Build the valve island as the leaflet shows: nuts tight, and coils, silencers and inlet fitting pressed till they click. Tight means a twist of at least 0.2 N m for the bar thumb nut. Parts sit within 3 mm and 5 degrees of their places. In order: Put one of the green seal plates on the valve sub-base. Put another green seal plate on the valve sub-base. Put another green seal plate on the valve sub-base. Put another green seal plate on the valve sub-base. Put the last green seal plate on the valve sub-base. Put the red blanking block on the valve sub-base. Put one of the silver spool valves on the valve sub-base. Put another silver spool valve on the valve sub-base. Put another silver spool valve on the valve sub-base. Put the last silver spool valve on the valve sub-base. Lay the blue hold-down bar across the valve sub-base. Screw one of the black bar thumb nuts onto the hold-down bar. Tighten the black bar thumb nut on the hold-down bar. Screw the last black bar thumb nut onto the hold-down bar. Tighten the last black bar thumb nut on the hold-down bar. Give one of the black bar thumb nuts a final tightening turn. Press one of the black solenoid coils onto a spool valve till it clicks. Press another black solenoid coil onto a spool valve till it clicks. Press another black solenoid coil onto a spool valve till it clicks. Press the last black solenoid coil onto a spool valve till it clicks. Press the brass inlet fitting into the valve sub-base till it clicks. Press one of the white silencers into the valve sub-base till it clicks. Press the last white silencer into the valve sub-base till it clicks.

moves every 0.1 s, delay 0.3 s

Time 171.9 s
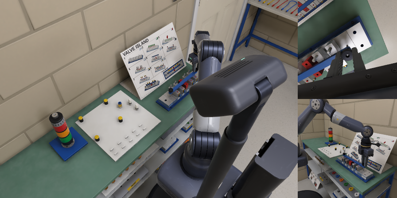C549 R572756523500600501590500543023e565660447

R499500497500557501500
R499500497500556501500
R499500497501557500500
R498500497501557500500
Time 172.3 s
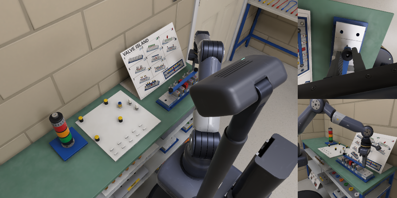C549 R573756523500600500587500451023e565660447

R498500497501557501500
R498500498500557501500
R498500498501557501500
R498500498501556501500
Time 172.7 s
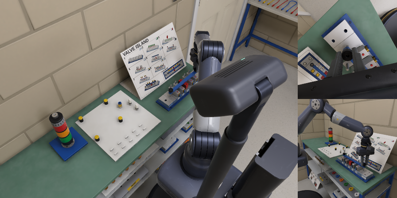C549 R573756523501600500521500402023e565660447

R498500498501556501500
R498500499501555501500
R498500499501556500500
R498500499501552500500
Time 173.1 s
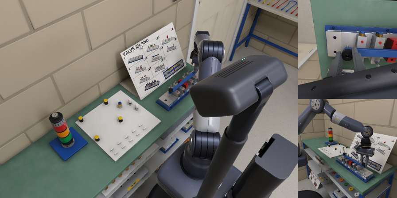C549 R573756522500600500449500414023e565660447

R499500499501533500500
R499500499501512500500
hold
hold
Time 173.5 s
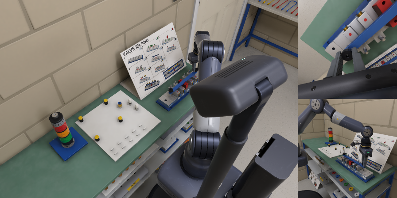C549 R573756522500600500402500478023e565660447

R499500499500499500510
R499500499500499500507
hold
hold
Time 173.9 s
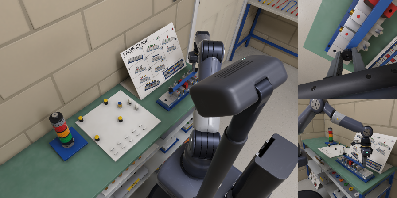C549 R573756522500600500401500489023e565660447

R500499499500496500500
R500499499500477500500
R500499500500456500500
R500499500500446500500
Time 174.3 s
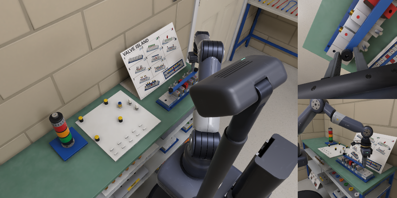C549 R572756522500600500401500488030e565660447

R500499499500444500500
R500499499500444500500
R500499499500443500500
R500499499499444500500
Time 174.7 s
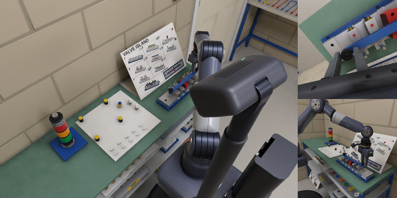C549 R572756522500600500428500430030e565660447

R500499499499443500500
R500500499500445500500
R500499499500444500500
R500499499500444500500
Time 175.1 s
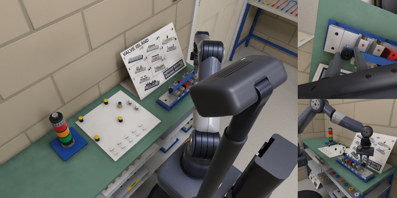C549 R572756522500600500495500400030e565660447

R500499499500444500500
R500499499499443500500
R500499500499443499500
R500500499500444500500
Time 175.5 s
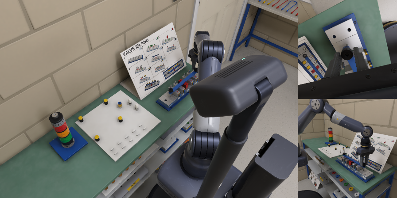C549 R572756522500600500578500437030e565660446

R500499499500444500500
R500499499500444500500
R500499499500444500500
R500499499500444500500
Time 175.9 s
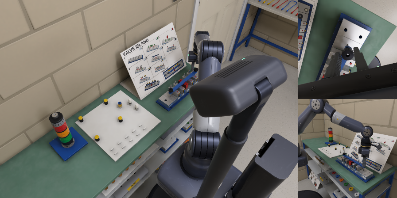C549 R572756522500600500600500506030e565660447

R500499499500443499500
R500500499500443499500
R500499499499443500500
R500499500499443500500
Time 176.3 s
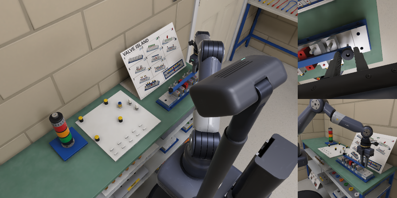C549 R572756522500600500562500578030e565660446

R500499500500444500500
R500500499500444500500
R500499498500447500470
R500499499500467500500
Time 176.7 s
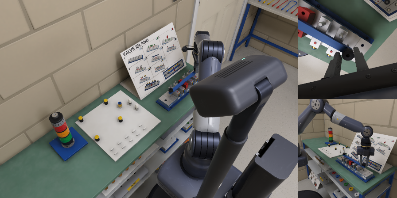C549 R572756523500600500472500596030e565660447

R500499499500488500500
hold
R500499499500504500500
R500499499500524500500
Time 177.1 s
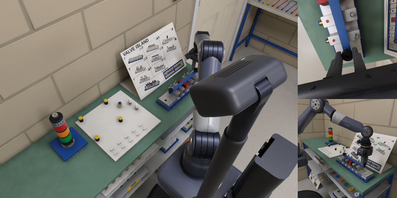C549 R572756522500600500422500563023e565660447

R500499499501544500500
R500499499501554500500
R500499499500556500500
R500499498500557500500
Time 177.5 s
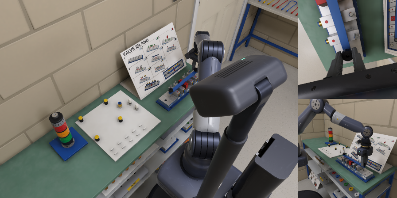C549 R572756522500600500439500579023e565660447

R500499498501555500500
R500499498501556500500
R500499498501557500500
R500499498500557500500
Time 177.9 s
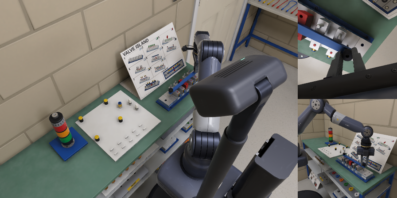C549 R572756523500600500508500600023e565660447

R500499497500557500500
R500499497501557500500
R500499497501557500500
R500499497500555500500
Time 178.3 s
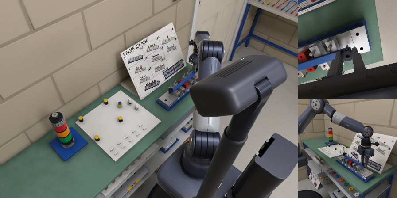C549 R572756523500600500585500552023e565660447

R499499497500557500500
R499499497500557501500
R499499497500556501500
R499499497500555501500
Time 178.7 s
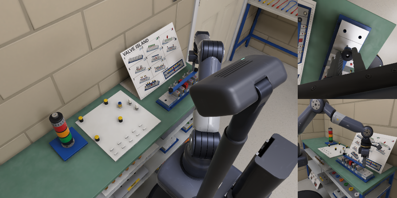C549 R573756523500600500596500471023e565660447

R498499497501557500500
R498499497501557500500
R498499498501556501500
R498499498501556501500
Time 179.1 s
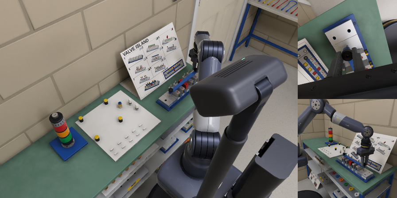C549 R573756523500600500541500409023e565660447

R498499498501557501500
R498499498501556501500
R498499499501556500500
R498499499501556500500
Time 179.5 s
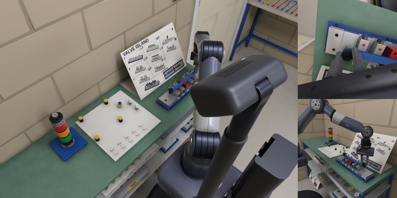C549 R573756523500600500469500405023e565660447

R499499499501553500500
R499499499501534500500
hold
hold
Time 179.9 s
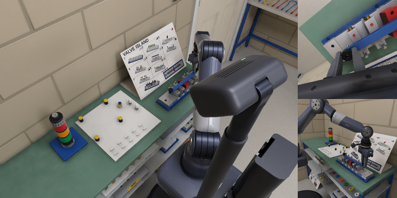C549 R573756522500600499405500469023e565661447

hold
R499499499501500500510
R499499499501500500507
hold
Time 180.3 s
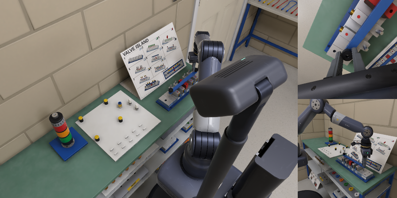C549 R573756522500600500401500488023e565660447

hold
R500500500500487500500
R500500499500464500500
R500499499500447500500
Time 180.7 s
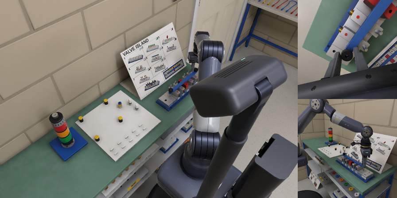C549 R572756522500600500401500488030e565660446

R500498499500442500500
R500499499499441499500
R500500499499442499500
R500500500500441500500
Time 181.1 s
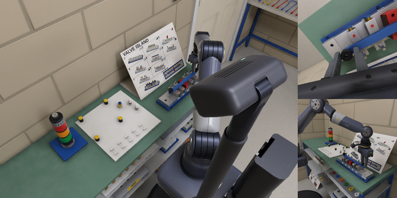C549 R572756522500600500423500437030e565660446

R500499499500442500500
R500499499499443500500
R500499499499442500500
R500499499500441500500
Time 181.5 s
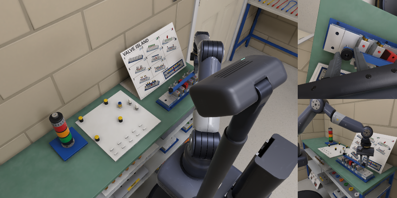C549 R572756522500600500510500401030e565660447

R500499499500441500500
R500499499499443500500
R500500499499442500500
R500499499500442500500
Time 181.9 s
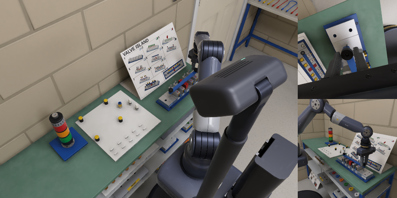C549 R572756522500600500582500443030e565660446

R500499499500441500500
R500499499500441500500
R500499500500441500500
R500499499500454499470
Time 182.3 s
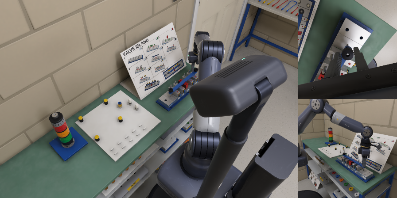C549 R572756522500600500599500515030e565660447

R500499499500478499500
hold
hold
R499499499500511500500
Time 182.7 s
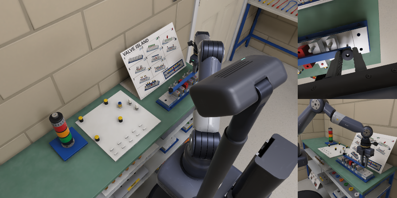C549 R573756523500600500562500578023e565660447

R499499499500529500500
R499500499500542501500
R499500499500546501500
R499500499501546500500
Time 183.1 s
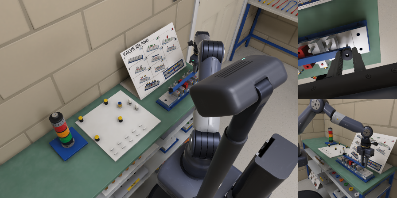C549 R573756522500600500576500565023e565660447

R499500499501545500500
R499500499501545500500
R499500499501546501500
R499500499501545501500
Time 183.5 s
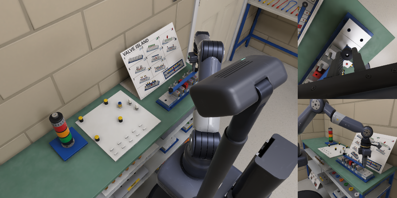C549 R573756522500600500599500511023e565660447

R499500499500546500500
R499500499500546500500
R500500499501547500500
R500500499501547500500
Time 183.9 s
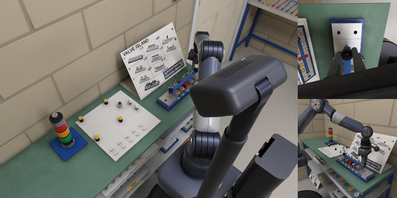C549 R572756522500600500584500446023e565660447

R500500498501546500500
R500500498501546501500
R500500498501546501500
R500500498500537500500
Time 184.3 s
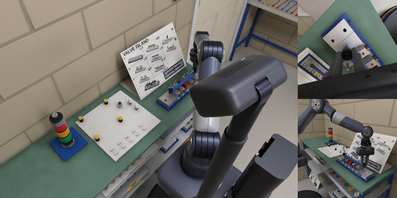C549 R572756523500600500522500402023e565660447

R500499499500489500500
hold
hold
hold
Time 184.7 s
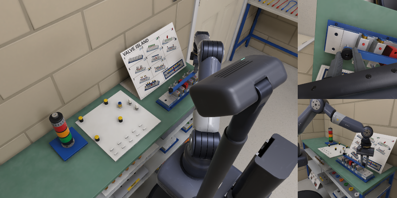C549 R572756523500600500481500402024e565660447

hold
R500499499500506500500
R500499499500513500500
R500499499500511500500
hold
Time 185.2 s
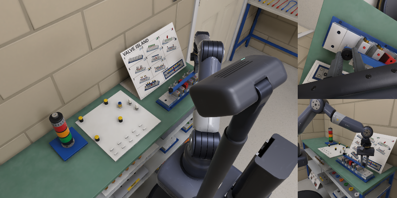C549 R572756523500600500498500400023e565660447

hold
R500499499500503500511
hold
hold
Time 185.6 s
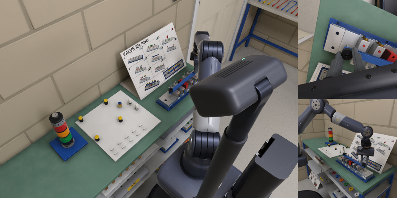C549 R572756523500600500488500401023e565661447

hold
hold
hold
R500489499
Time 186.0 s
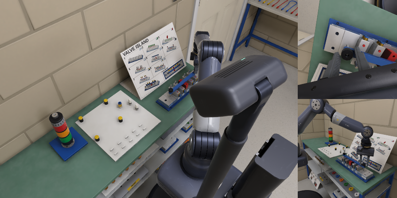C549 R572756523500600500486500401034e565661447

R499480498501497500500
R495479493501484500500
R490484488500469500500
R488488487499461500500
R487492486499459500500
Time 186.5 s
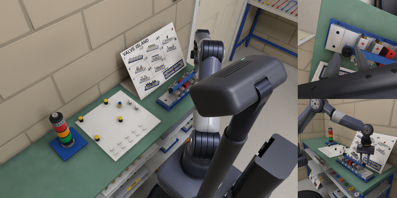C549 R572752523500600500488500401034e565658445

R487496486500458500500
R487497486500457500500
R487497486500458499500
R487498486500458499500
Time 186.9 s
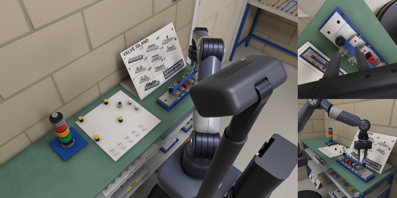C549 R567747517500600500539500408034e562653441

R487498485499458500500
R487499485499458500500
R488498486500458500500
R488499486500458500500
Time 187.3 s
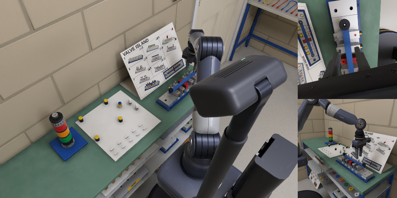C549 R562746512500600501586500450034e560648436

R487499486500458500500
R486500486499458499500
R487499486499458499500
R487499486500457500500
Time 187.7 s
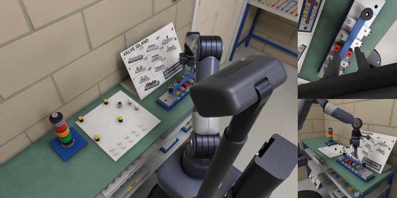C549 R555746505500600501598500518034e557643431

R487499486500457500500
R487500485499458500500
R487501485499457500500
R487500486500457500500
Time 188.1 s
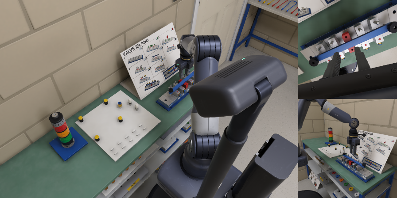C549 R550746499500600501569499573034e554640427

R487500486500458500500
R487501486500458500500
R487502486500458500500
R487502486500457499500
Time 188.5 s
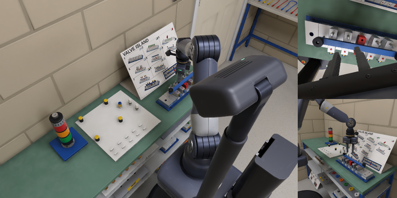C549 R545746494500600500519500598034e552639425

R488502486500458499500
R487503486499458500500
R488505487499460500500
R488507488500461500500
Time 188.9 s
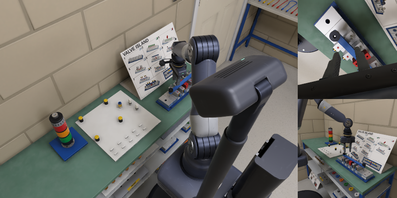C549 R538747487500600501450499586034e549636420

R492508491500471500500
R495508494500482500500
R497506496500491500500
hold
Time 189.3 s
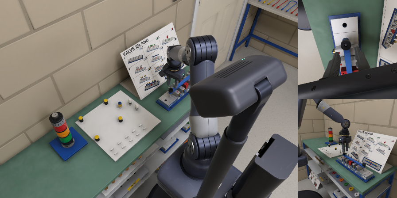C549 R534749482500600500413500549034e547635419

hold
R501499500
hold
hold
